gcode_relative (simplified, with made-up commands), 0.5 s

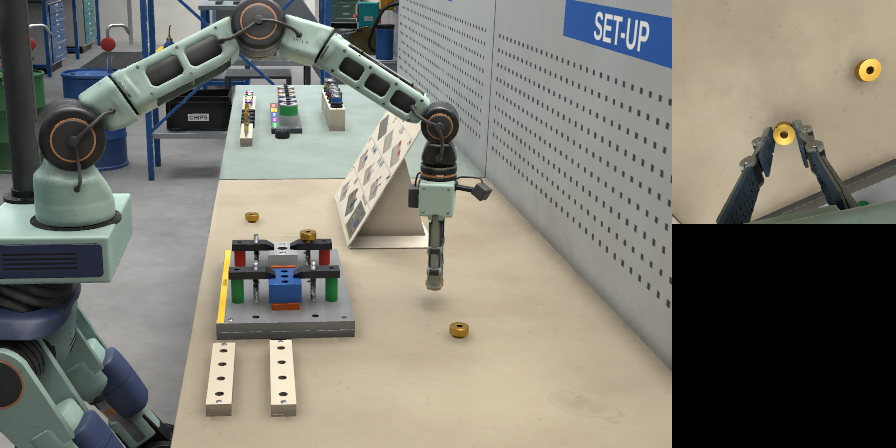R 658 30 56, 1 1 -100, -25 -97 -1, 30. Base. Camera 347 -1526 630, 8 95 -29, 100 -8 1

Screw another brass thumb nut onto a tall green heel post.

G91 G1 X-90.6 Y-13.4 Z55.6 A-0.1 B0.5 C18.2 S18.9
